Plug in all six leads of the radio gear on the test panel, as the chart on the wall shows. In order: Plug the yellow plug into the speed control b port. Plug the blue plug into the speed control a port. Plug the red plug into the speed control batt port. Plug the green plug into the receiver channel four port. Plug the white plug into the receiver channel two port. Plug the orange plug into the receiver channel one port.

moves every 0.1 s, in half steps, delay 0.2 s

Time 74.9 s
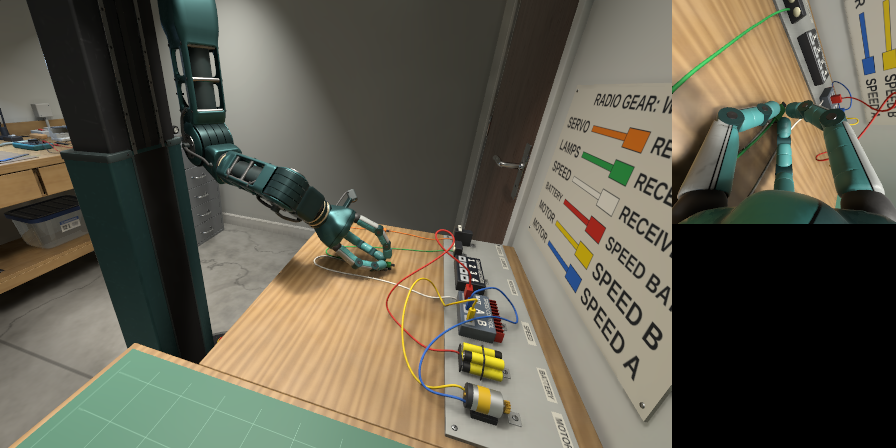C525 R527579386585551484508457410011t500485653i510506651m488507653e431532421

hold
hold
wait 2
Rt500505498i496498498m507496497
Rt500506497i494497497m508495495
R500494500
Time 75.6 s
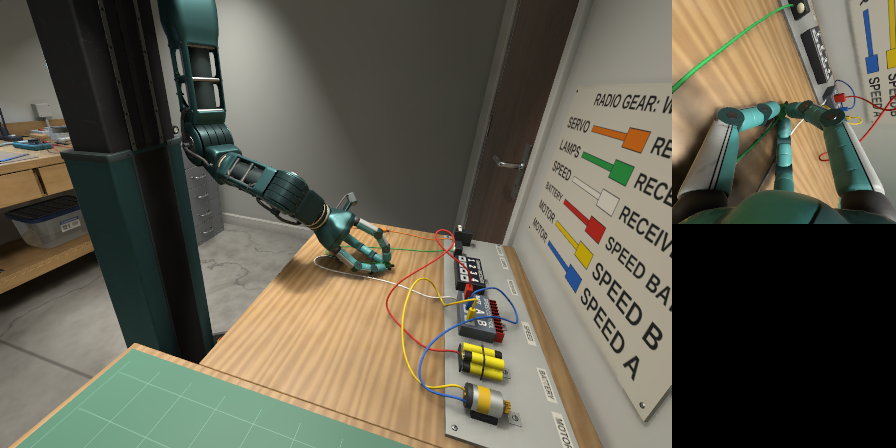C525 R527581386585551483508457410010t500485653i509505651m488507653e431532421

R502482498
R507466497490494500500m507496496
R512452494471484500500
R516452491451470501500
R517462489433458505500
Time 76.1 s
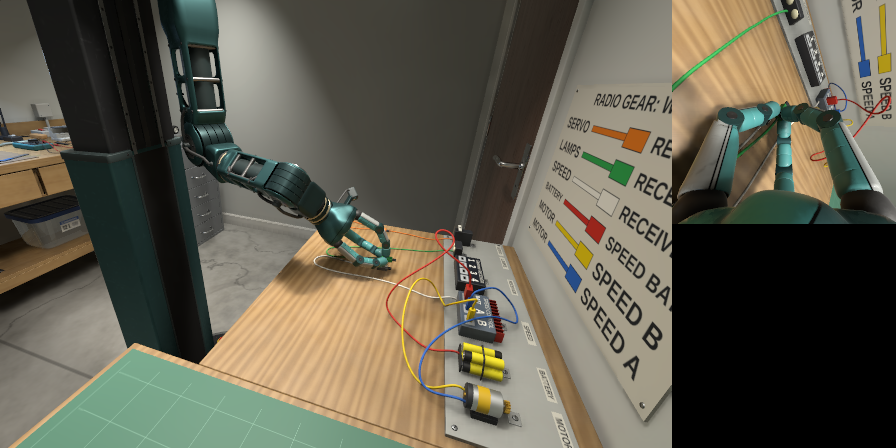C525 R528576385585550483511452413005t500486652i504503649m488507652e431532421

R519472490423448507500t500507497m508495496
R519476490421444507500t500508496i497499498m510494495
R519480488424442510500t500509496i496498498m511493494
R521484488426442512500t500510495i495497497m513492493
R523484489425440514500t500512495i495497497m514491492
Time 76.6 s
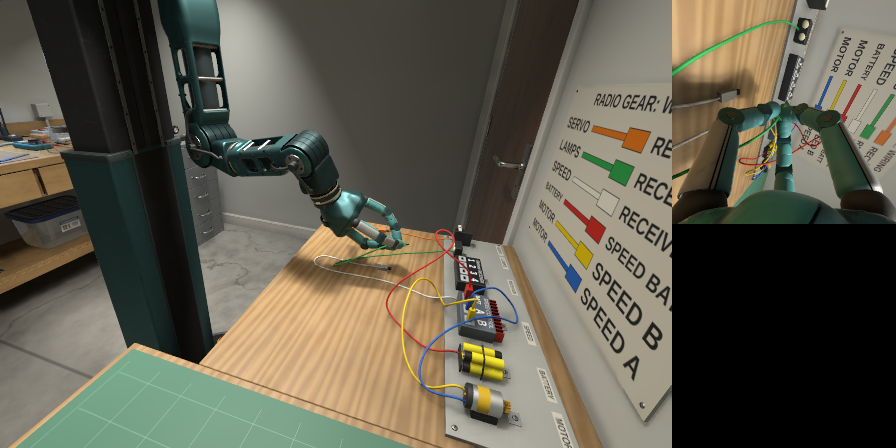C525 R533567382589546493543413478004t500486652i503502648m488507652e435532419

R523486489426438518500t500513494i494496496m516490491
R525488487426438520500m516490490
R527492488427440523500m516490490
R527496490427440525500i495497497m516490490
R529496490428442527500i494496496m517490490
